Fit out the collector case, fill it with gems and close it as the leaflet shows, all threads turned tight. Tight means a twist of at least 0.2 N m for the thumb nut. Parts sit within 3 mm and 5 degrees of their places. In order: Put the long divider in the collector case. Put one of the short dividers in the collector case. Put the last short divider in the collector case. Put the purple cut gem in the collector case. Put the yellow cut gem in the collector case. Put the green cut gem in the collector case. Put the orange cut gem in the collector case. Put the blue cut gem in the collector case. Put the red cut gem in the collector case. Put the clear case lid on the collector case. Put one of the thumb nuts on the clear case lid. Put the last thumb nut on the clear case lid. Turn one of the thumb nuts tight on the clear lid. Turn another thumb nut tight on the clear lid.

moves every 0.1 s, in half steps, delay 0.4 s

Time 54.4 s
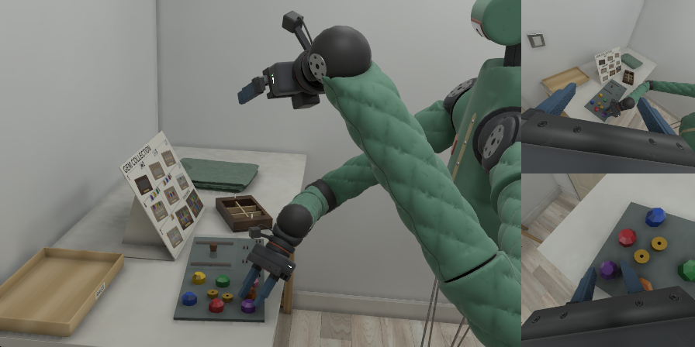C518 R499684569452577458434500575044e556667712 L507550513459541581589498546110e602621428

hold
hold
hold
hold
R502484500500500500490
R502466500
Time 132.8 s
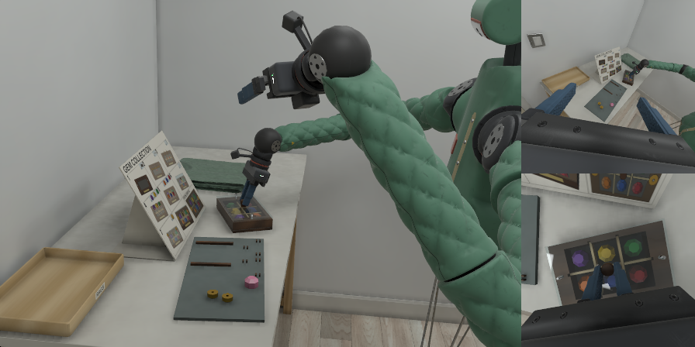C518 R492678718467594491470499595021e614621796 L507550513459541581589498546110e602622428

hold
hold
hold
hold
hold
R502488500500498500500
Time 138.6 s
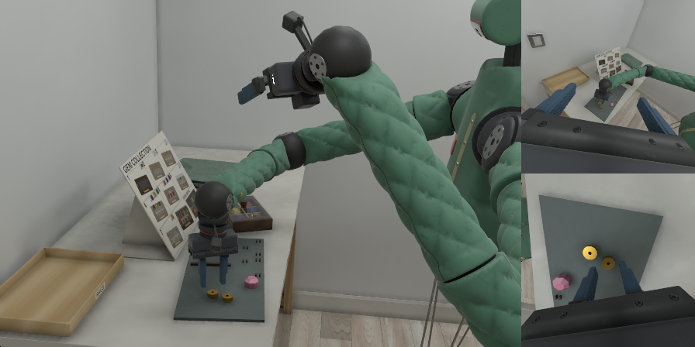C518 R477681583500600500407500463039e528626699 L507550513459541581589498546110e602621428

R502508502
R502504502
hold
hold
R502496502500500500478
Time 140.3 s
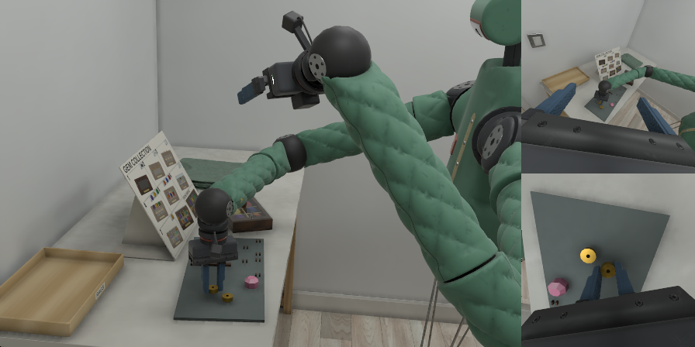C518 R477681583500600500407500463024e529626699 L507550513459541581589498546110e602621428

R522458600500494500500
R523472616500494500500
R523484618502492500500
R525492617502492498500
R525494617500492498500
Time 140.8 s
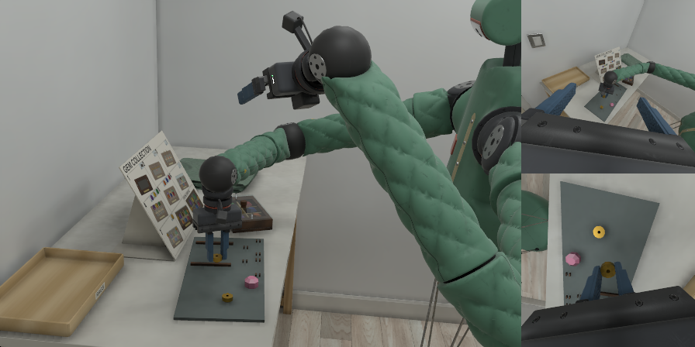C518 R479666594500600500408500460024e529620708 L507550513459541581589498546110e602621428

R525496617500492500500
R523498620500492500500
R525498617500494500500
R525498617500494500500
R523498620502492500500
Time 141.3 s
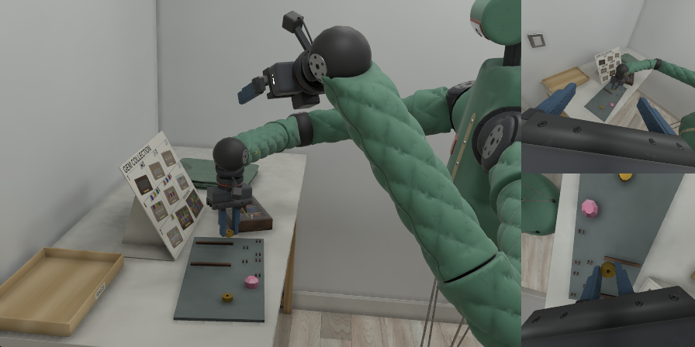C518 R485663624500600500411500454024e539617735 L507550513459541581589498546110e602621428

R523498618502492498500
R525498617500494498500
R525500619500494500500
R525504615500492500500
R522508612500492500500
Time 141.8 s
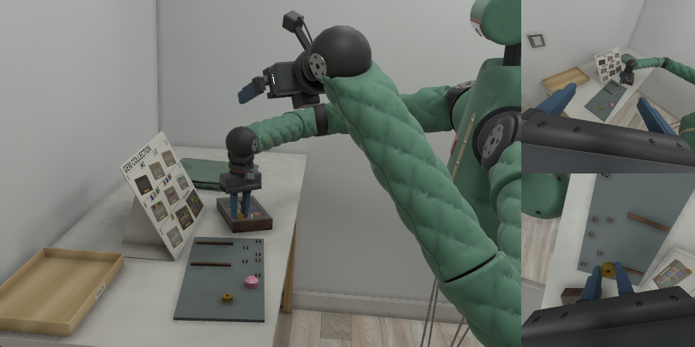C518 R491663655499600500415499448024e556614760 L507550513459541581589498546110e602622428

R520514602500494500500
R517520584502496500500
R512530557502496500500
R508536533
R504532513500498500500
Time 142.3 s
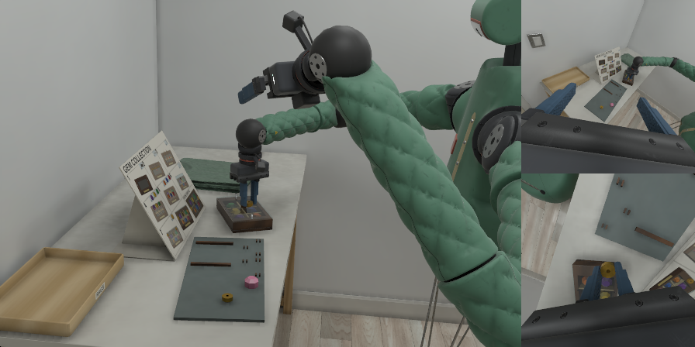C518 R497665684500600500418500442024e577611780 L507550513459541581589498546110e602622428

R503522506
R502510502
hold
hold
hold
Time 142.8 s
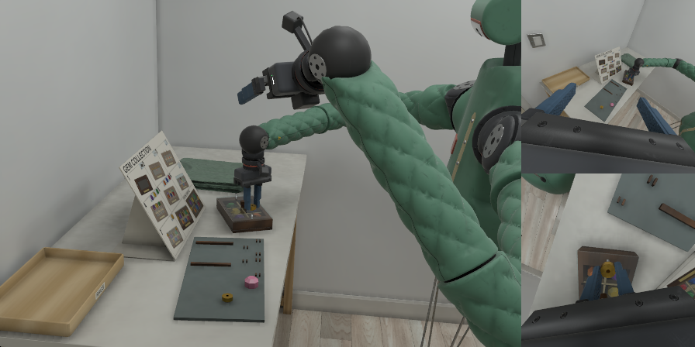C518 R499673695500600500420500440024e586612786 L507550513459541581589498546110e602622428

hold
R502498502
hold
R502500502
hold
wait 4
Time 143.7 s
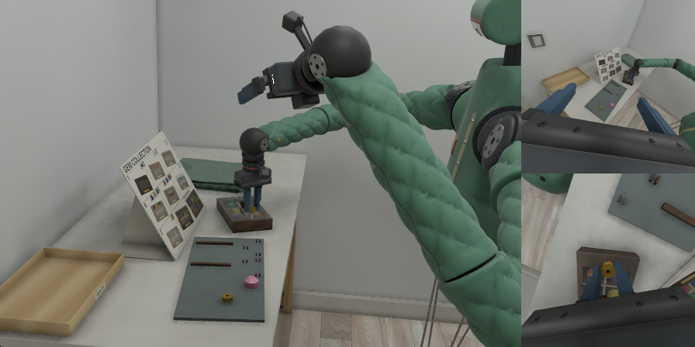C518 R499674695500600500420500440024e587612786 L507550513459541581589498546110e602622428

hold
R502502502
R502506502
R502506502
R502504502
R502504502
R502504502
R500504502
R502506502
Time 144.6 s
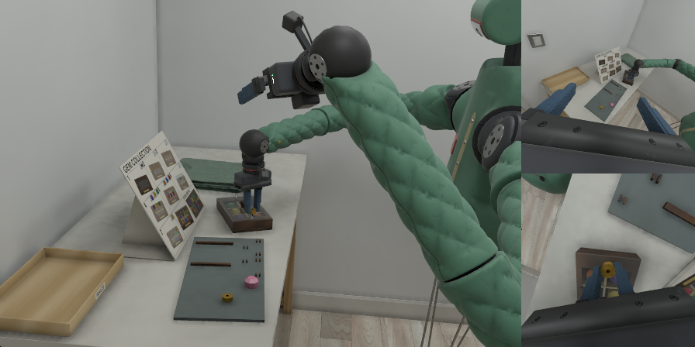C518 R499676695500600500420500440024e587613786 L507550513459541581589498546110e602622428

R502506502
R502504502
hold
hold
R502500502498500500510
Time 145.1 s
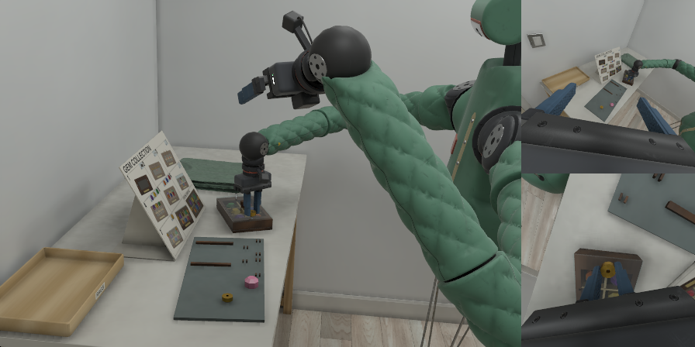C518 R499678695500600500420500440024e587614786 L507550513459541581589498546110e602622428

hold
hold
hold
hold
hold
R502486500500498500500
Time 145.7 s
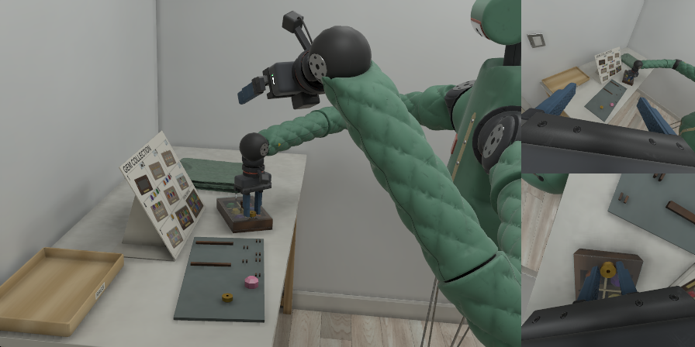C518 R499678695500600500420500440034e587614786 L507550513459541581589498546110e602622428

R502474498500496500500
R499458484500488502500
R498448468500482500500
R495446440500476500500
R493454414500470500500
R490466400500468500500e418500439
R491478392500468500504e417504434
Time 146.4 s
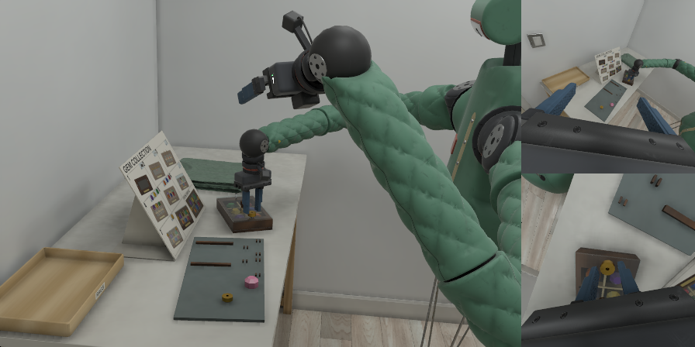C518 R499674694500600500422499437034e586613786 L507550513459541581589498546110e602622428

R491486392500468500500e418506429
R492492388500466500500
R490496388500466500500
R490496388500466500500
R490498390498468500500
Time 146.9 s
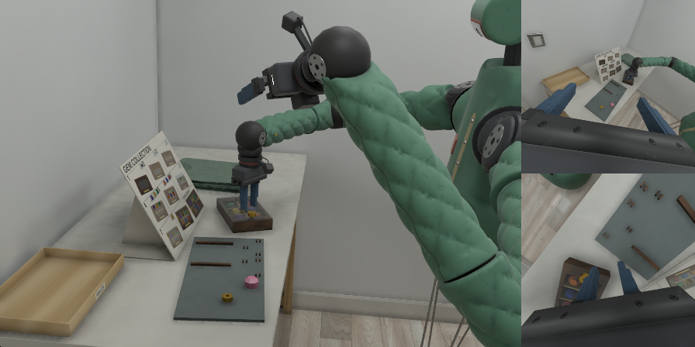C518 R496664672500600500441500419034e570611775 L507550513459541581589498546110e602622428

R492498388498468500500
R490498388500468502500
R490496388500466502500
R490496390498466500500
R490496390498468500500
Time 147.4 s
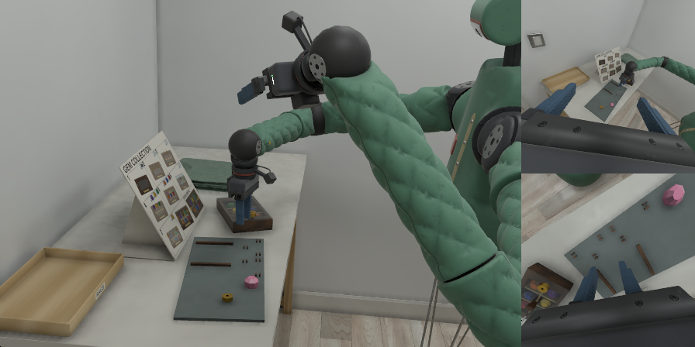C518 R493664642500600500468500405038e551613755 L507550513459541581589498546110e602622428

R492500388500468502500
R492502388500466502500
R491508392498466500500
R490516400498470500500
R493526414500472502500
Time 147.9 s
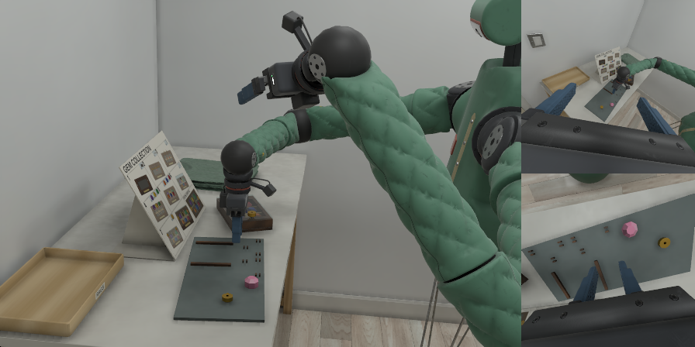C518 R489664610500600500500500400038e533613725 L507550513459541581589498546110e602621428

R496532432500476502500
R497538460498482500500
R501542482498490500500
R501534496
R502520500498498502500
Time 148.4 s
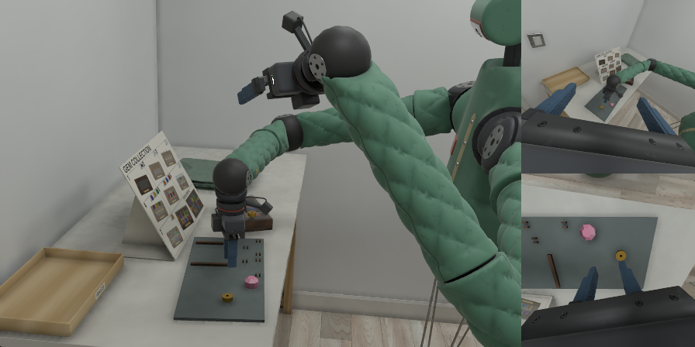C518 R487669583500600501528501404038e526614702 L507550513459541581589498546110e602621428

R502508502
hold
R502496502500500500500
hold
hold
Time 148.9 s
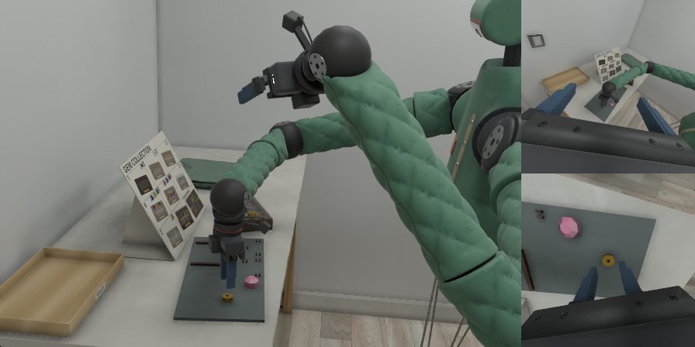C518 R486677579500600500534500406038e526617700 L507550514459541581589498546110e602621427

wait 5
R500496502
hold
R502496502
hold
hold
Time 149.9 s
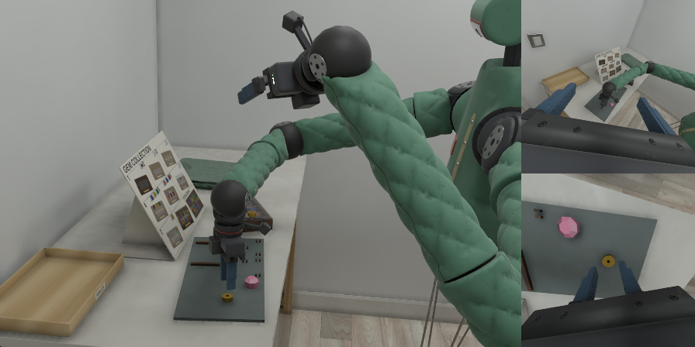C518 R486678579499600500534500406038e526618700 L507550513459541581589498546110e602621428

R502504502
R502512500
R502522500
R502526500502500498500
R502526502
R504524501500500500500
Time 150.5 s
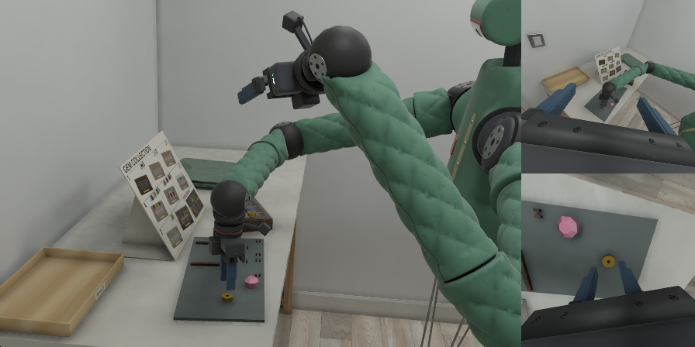C518 R486679579499600500534500406038e526618700 L507550513459541581589498546110e602621428

R502520502
R502514502
R502508502
R502504502
hold
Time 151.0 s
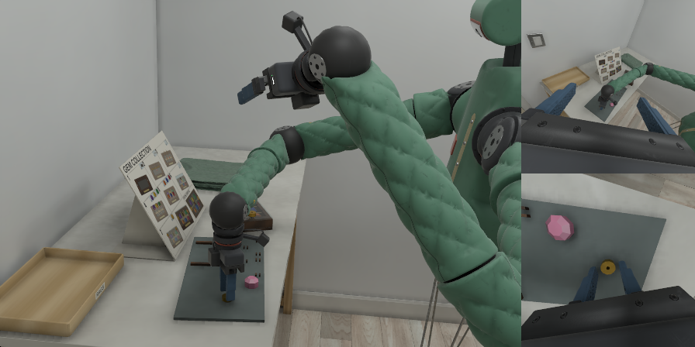C518 R486685579500600500534500406038e527621699 L507550513459541581589498546110e602621428

hold
R502496502500500500479
hold
hold
hold
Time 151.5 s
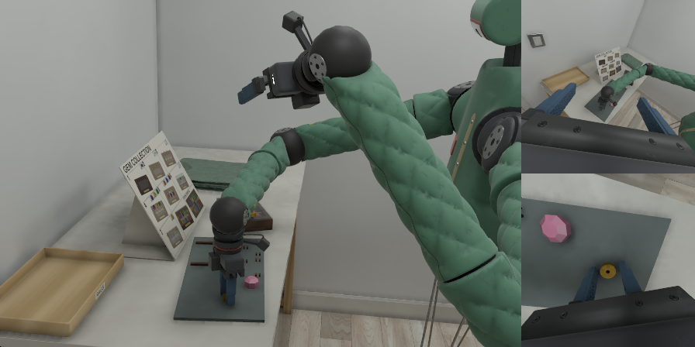C518 R486688579500600500534500406038e527622698 L507550513459541581589498546110e602621428

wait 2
R500482502500500500490e500504490 L502502512498498500500
R500464502 L502510524498496498500
R502444502 L500520543495492497500
R503428504 L498528557491486496500
R503420516 L497536574489480494500
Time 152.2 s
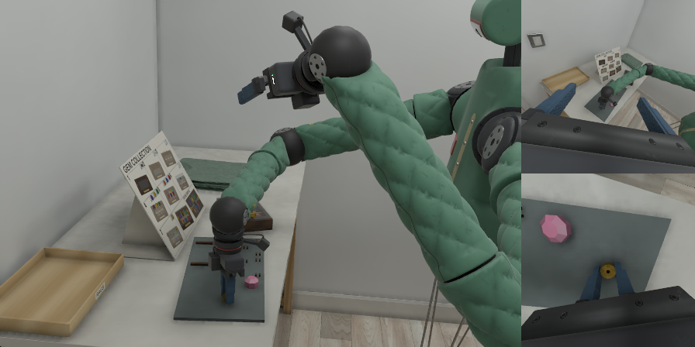C518 R486688579500600500534500406024e527622698 L507550513459541581589498546110e602621428

R503424530500502500500 L496542582489478494500
R502446536 L498534567491482496500
R500466536500502500500 L499522549493488495500
R500482535500502500500 L500516535495492497500
R502484532 L499514531495492497500
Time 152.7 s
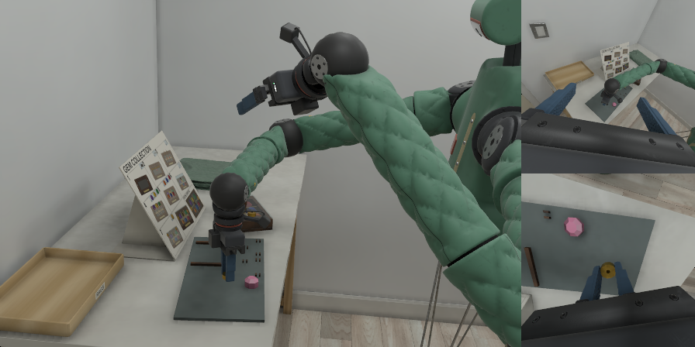C518 R486672581500600501534500406024e526616700 L506558527452548573583497556110e604614425

R504484532500502500500 L501516528495492497500e503448493
R502482534 L503514528495492497500
R502484544500502500500 L503520538495490497500e435552522
R500486555 L497526549495488495500e403578538
R499488563500502500500 L496530558495486493500
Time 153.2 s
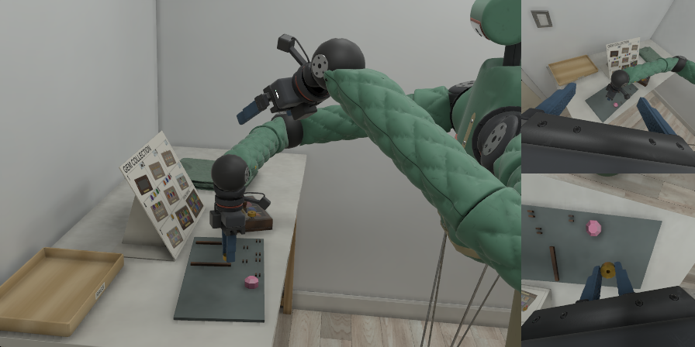C518 R486664590500600500532500405024e527611710 L504565539447555564576498565110e609590420

R501488575500504500500 L496534568492484491500
R502490593500504500500 L498540580490478490500
R501494608500504500500e536504577 L498548592488476490460
R500496616500504500500e543506584 L498552600488474488460
R502498615500504498500 L498552600489474486460
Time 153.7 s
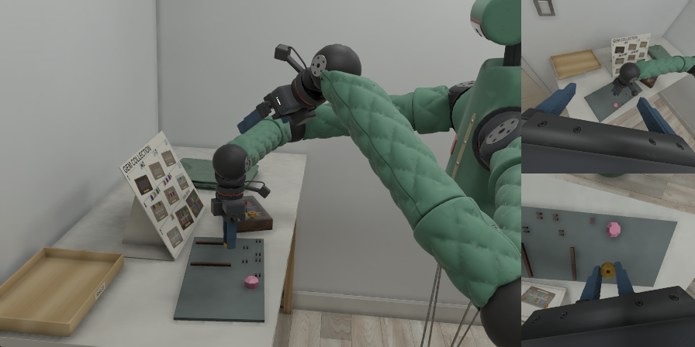C518 R486662603500600500531500405024e530609720 L503572550443560556569497572110e593601426

R502496615500504500500 L497552598491474485460
R501496609500504500500 L499552594491474485464
R501496609500506500500 L499552596491474485500e395514608
R502496611 L499552598493476485500e411476591
R502496613500504500500 L499550596493476485500e422442577
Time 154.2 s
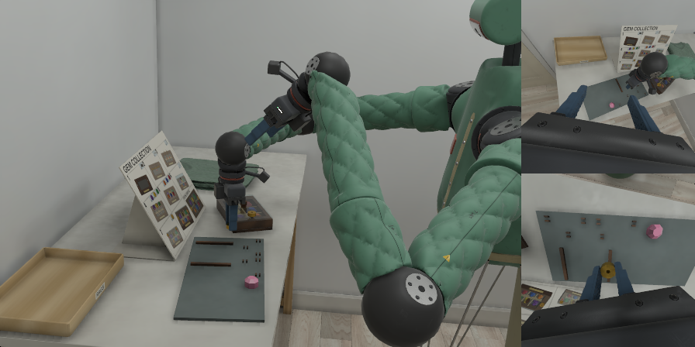C518 R486661631500600500527500404024e541609742 L502585574440571537551498586063e559613448

R502496613502504500500 L499550596493474485500e425426578
R502498611502504500500 L501550597495476485500e431422579
R500498612500504500500 L501550597497476482500e436420585
R500496614500506500500 L499550598497474482500e439416590
R502496611 L499550596497474482500e445432599
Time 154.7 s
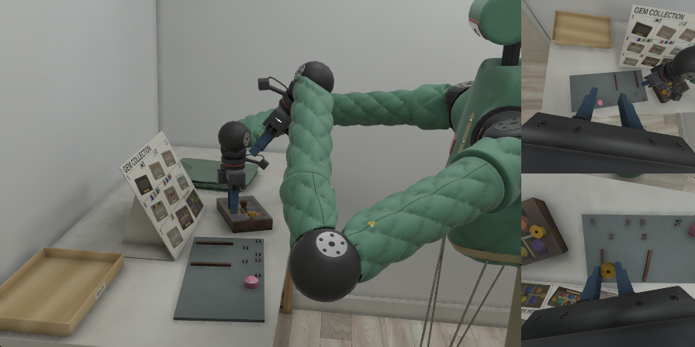C518 R486661660500600500523500403024e556606762 L501600599444581519530499595038e533610473

R501496609500504502500 L501550595499476484500e452448604
R500496612500504502500 L501552597501476482500e457472609
R501496609500506500500e528496517 L501550595501476484500e463490608
R501496608e548494532 L500550593501476484500e466490608
R501500609500504502500e548494530 L499552596503474483500e471508611
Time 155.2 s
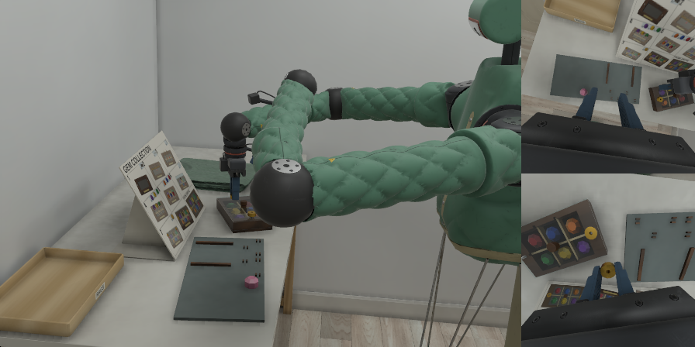C518 R486661693500600500519500402024e576603781 L500616627456590502505500600038e514585502

R501500609500504502500 L499546598505474483500e479526607
R501510606502506500500 L503552597505476483500e485550606
R501516597 L501550595505476485500
R501526583502504502500 L501554597505474485500
R503534560 L501558595505474485500
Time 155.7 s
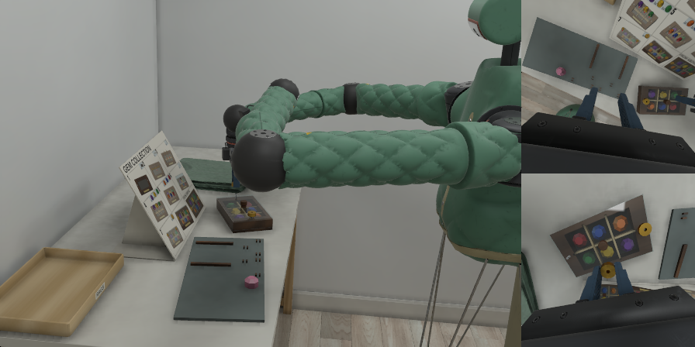C518 R485662719500600499516499401024e588600790 L499628650469595495484500599038e507582524

R500536535500502500500 L500560593507476484500
R500536514 L499566587507476484500
R502528500 L500570579508476486500
R504514497 L502572567510476488500
R502502498 L503572548508480490500
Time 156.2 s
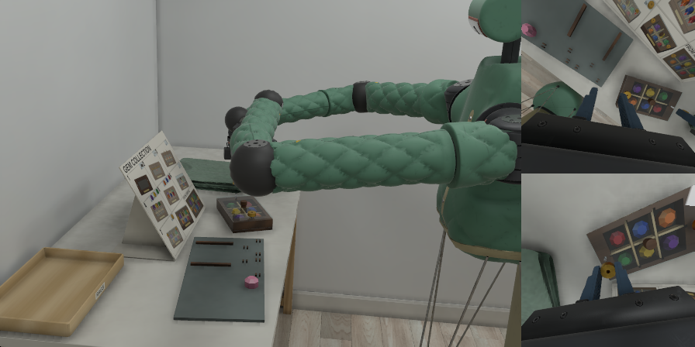C518 R485670741500600500512500401024e599600795 L499645678486599494460500592038e505597555

L503566530507484493500
L503558516505488495500
L501546506506494497500
L500532500
L502518498
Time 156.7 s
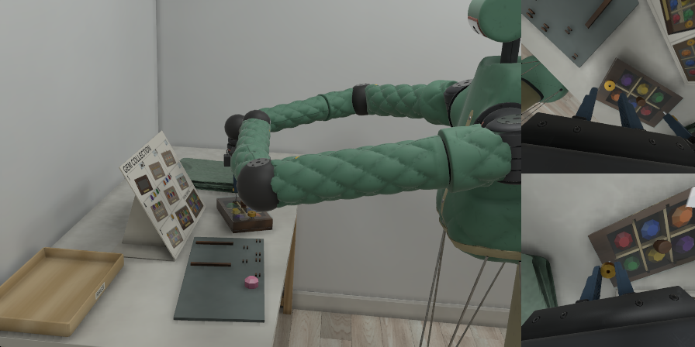C518 R485675742500600500512500401024e599601795 L499664695498600498443501582038e509612569

L502506498500500500500
hold
hold
hold
hold
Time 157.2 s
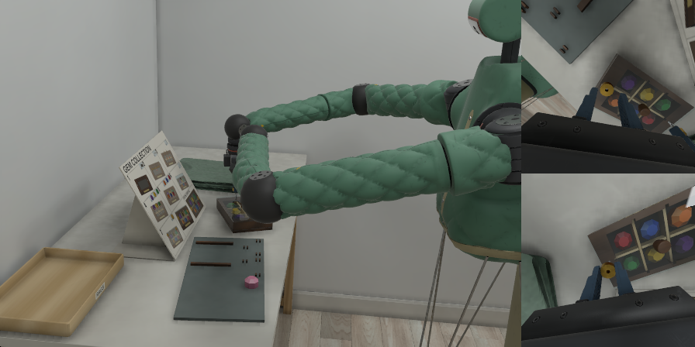C518 R485675742500600500512500401024e599601795 L499672696500600500441500581038e510617569

R503496495 L504496497
R503496493 L505494495
R501496494
hold
L502496498
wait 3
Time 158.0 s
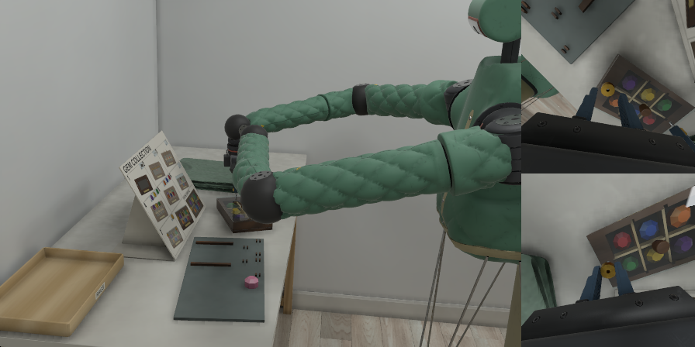C518 R485675741500600500512500401024e599602794 L500672695500600500441500581038e510617569

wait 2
R502500498 L501502496
R502504498 L501510494
R502506500 L501516496
R502504500 L502518498
R504502497 L502516498
R504502497 L502512498
R502502498 L502506498
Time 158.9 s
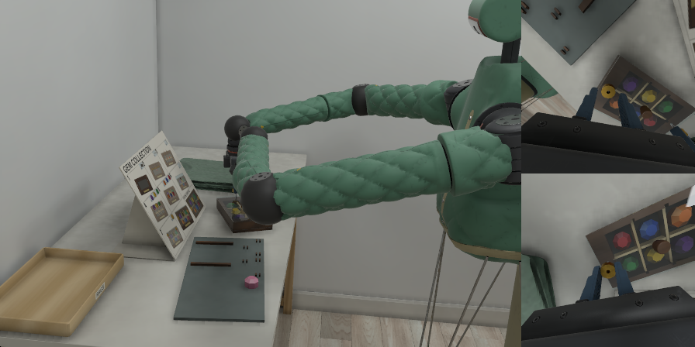C518 R485676741500600500512500401024e599602794 L499674695500600500441500581038e510617568

R502504498 L502502500
R502504498 L502500498
R502502498 L502498498
R502500498
hold
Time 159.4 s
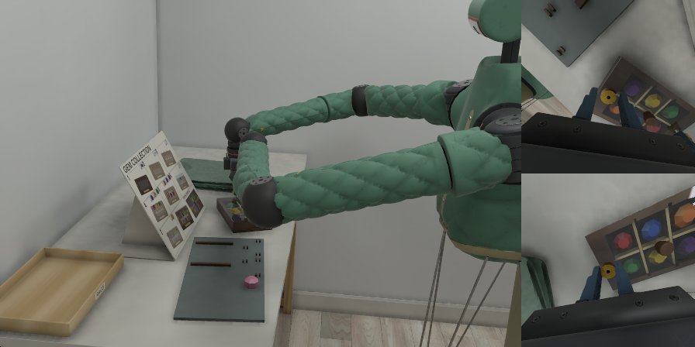C518 R485677741500600500512500401024e599602794 L499678695500600500441500581038e511619568

L502496498500500500479
hold
hold
hold
hold
hold
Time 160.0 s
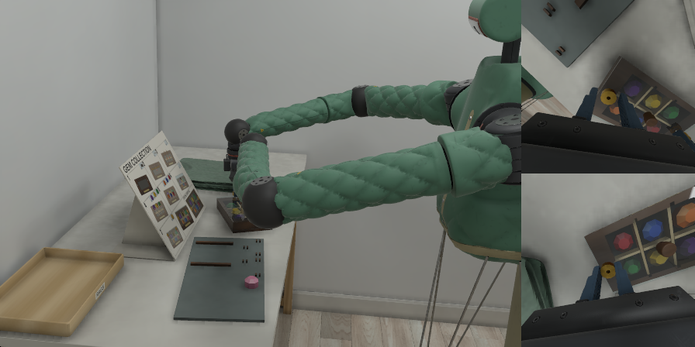C518 R485678741500600500512500401024e599603794 L499678695500600500441500581038e511620568

hold
L502496498500500502490
hold
hold
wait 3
R502498500500528500500
